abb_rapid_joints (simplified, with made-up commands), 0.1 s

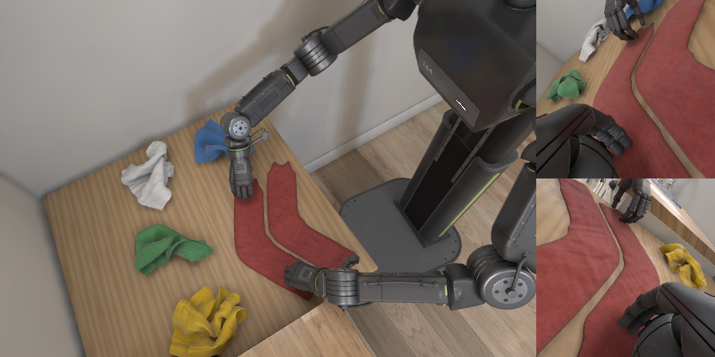R joints 38 24 -43 60 74 -59 -62, 563 -146 844, 0 0 -100, 34 94 0, 40, tips 13 13 105, 18 65 105, 3 65 105, -10 66 102, -23 68 92. L joints 26 32 -39 80 61 -53 -35, 527 164 843, 0 0 -100, -60 80 0, 40, tips 13 -13 105, 18 -66 105, 4 -66 105, -10 -66 102, -23 -68 92. Torso joints 842. Base. Camera 627 375 1802, -11 -48 -87, -92 38 -9
T_ROB_R: MoveAbsJ [38.2,24.4,-43.2,60.1,74.3,-59.3,-61.8], v10, fine, tool0;
T_ROB_R: g_MoveTo 39.7;
T_ROB_R: Set_thumb [12.6,13.0,104.8];
T_ROB_R: Set_index [17.6,65.2,105.2];
T_ROB_R: Set_middle [3.5,65.5,105.2];
T_ROB_R: Set_ring [-10.3,66.4,102.3];
T_ROB_R: Set_little [-23.1,68.1,91.8];
T_ROB_L: MoveAbsJ [26.1,32.0,-39.1,79.8,61.1,-52.6,-35.4], v10, fine, tool0;
T_ROB_L: g_MoveTo 40.4;
T_ROB_L: Set_thumb [12.8,-12.8,104.8];
T_ROB_L: Set_index [17.5,-65.8,105.2];
T_ROB_L: Set_middle [3.5,-65.8,105.1];
T_ROB_L: Set_ring [-10.3,-66.0,102.2];
T_ROB_L: Set_little [-23.2,-67.7,91.6];
Set_torso [842.1];
Set_base [0.0,0.0,0.0];

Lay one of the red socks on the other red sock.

T_ROB_R: MoveAbsJ [38.0,24.4,-43.2,59.9,74.3,-59.0,-61.9], v20, fine, tool0;
T_ROB_R: g_MoveTo 40.2;
T_ROB_R: Set_thumb [12.8,12.2,104.6];
T_ROB_R: Set_index [17.5,65.1,105.3];
T_ROB_R: Set_middle [3.5,65.1,105.3];
T_ROB_R: Set_ring [-10.4,66.2,102.2];
T_ROB_R: Set_little [-23.0,68.0,91.8];
T_ROB_L: MoveAbsJ [26.0,31.9,-39.1,79.6,61.1,-52.3,-35.7], v20, fine, tool0;
T_ROB_L: g_MoveTo 40.5;
T_ROB_L: Set_thumb [12.4,-12.5,104.5];
T_ROB_L: Set_index [17.5,-65.5,105.3];
T_ROB_L: Set_middle [3.5,-65.9,105.1];
T_ROB_L: Set_ring [-10.4,-66.2,102.2];
T_ROB_L: Set_little [-23.2,-67.5,91.8];
Set_base [0.1,-0.1,0.0];
